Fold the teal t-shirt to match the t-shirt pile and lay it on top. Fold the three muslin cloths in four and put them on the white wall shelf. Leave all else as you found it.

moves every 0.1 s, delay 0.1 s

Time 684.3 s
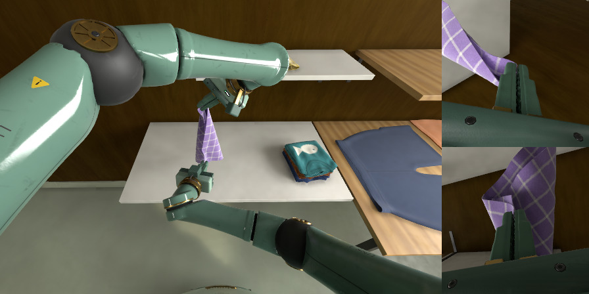C548 R486630349523535591403504523002e541600275 L486575357431567528435426518002e464522304 E500548

R508498498497495498500 L497498498498505498500
R513497497496492496500 L495497497497508497500
R516496497495491495500 L495497497496511496500
R517495497495490494500e534499508 L495497496495512495500
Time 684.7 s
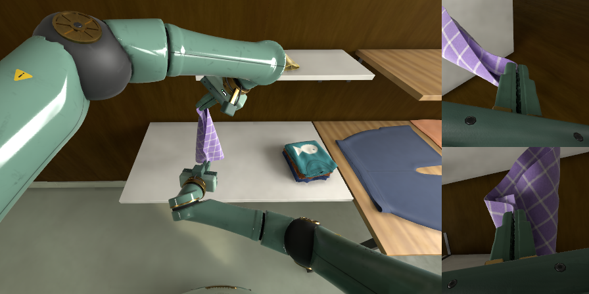C548 R490629349517539591402509515002e551601276 L484574357436570531435428526002e456519305 E500548

R517494496494490494500e534496509 L494498496494512495500
R517493496494490494500 L494498496494512496500
R517493496494490494500 L494499496495512496500
R517493497494490494500 L494499495495512496500
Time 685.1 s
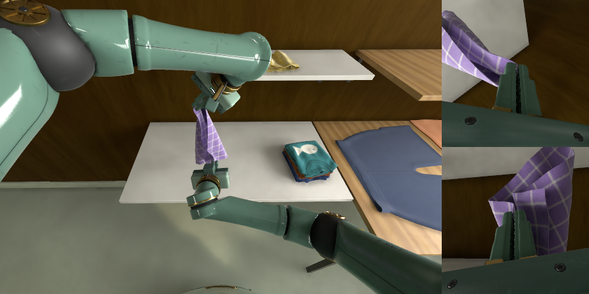C548 R497627347507545589402517499002e564600279 L482573355447576536437435543002e445519307 E500548

R516492497494490494500 L494499495495512495500
R516491496494490494500 L494499495495512495500
R515491496494489494500 L494500495495511496500
R515490496494489494500 L494501495495510497500
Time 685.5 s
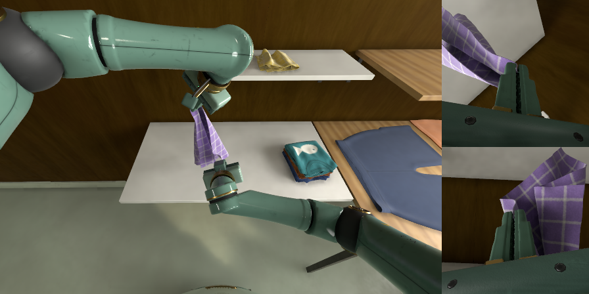C548 R504623345499552585405525483002e576596281 L480573353459582539441443558002e434520307 E500548

R515490496494489494500e527483508 L494501495496509497500
R515488496494489494500e526481509 L494501494496509497500e480510499
R515488496493489494500 L494501494496509497500
R515487496493489494500 L494502494496508497500
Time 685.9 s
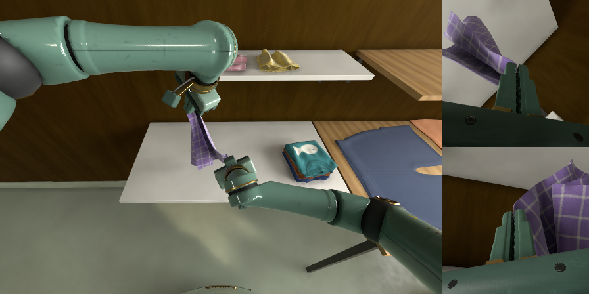C548 R510619344490560579411531465002e587589284 L477573351468586539448449568002e425524307 E500548

R515486497494489493500 L494502494496508497500
R514485496494489493500 L494502493496509496500
R513485496494490494500 L494502493496509496500
R513485496493489494500 L494503493496509497500
